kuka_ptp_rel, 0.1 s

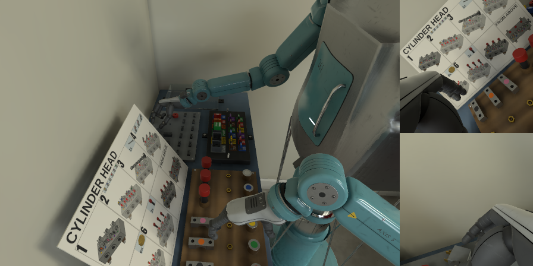R joints 24 16 -19 63 14 -24 67, 611 -226 39, 43 56 -71, 80 -61 1, 20, tips 15 23 124, 15 71 125, 6 44 75. L joints -20 28 1 144 15 -82 22, 306 274 147, -3 0 -100, -100 0 3, 96, tips 15 12 123, 21 -106 124, 4 -106 125. Torso joints 417. Base. Camera 374 547 647, 6 -76 -64, -100 -8 0

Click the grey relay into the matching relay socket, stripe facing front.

R: PTP_REL {A1 0.13, A2 -0.23, A3 -0.03, A4 -0.64, A5 -0.09, A6 0.46, A7 -0.08}
R: GRIP(19.9)
